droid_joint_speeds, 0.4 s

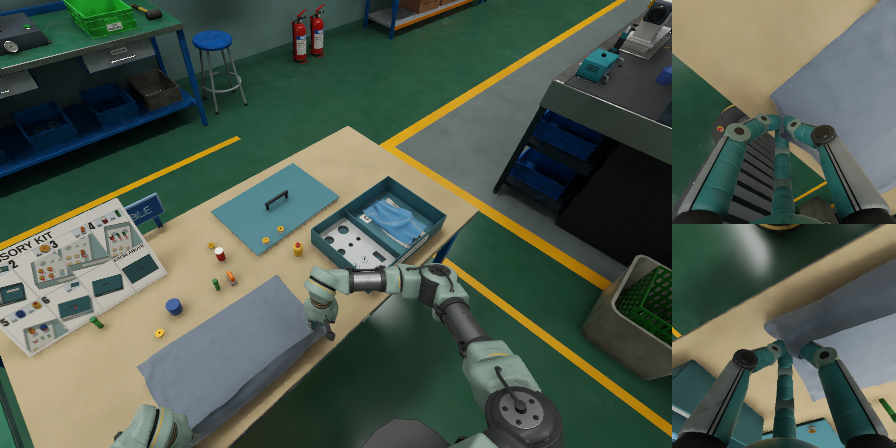R joints 58 39 -69 96 -152 111 162, 506 -226 90, 2 -1 -100, 83 56 2, 0, tips 0 -4 148, 9 4 149, -5 5 149. L joints 90 37 -120 100 -120 68 37, 509 215 91, 10 0 -100, 98 -19 10, 1, tips 0 4 148, 8 -7 147, -8 -7 148. Torso joints 455. Base. Camera 198 76 1062, 43 -47 -77, -69 -72 5

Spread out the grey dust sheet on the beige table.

[0.16, -0.09, 0.01, -0.24, 0.05, 0.07, -0.09, 0.94, 0.000, 0.000, 0.000, 0.000, 0.000, 0.000, 0.000, 0.000, 0.000, 0.06, -0.11, 0.07, -0.34, 0.31, 0.15, -0.30, 0.99, 0.000, 0.000, 0.000, 0.000, 0.000, 0.000, 0.000, 0.000, 0.000, 0.000, 0.000, 0.000, 0.000]
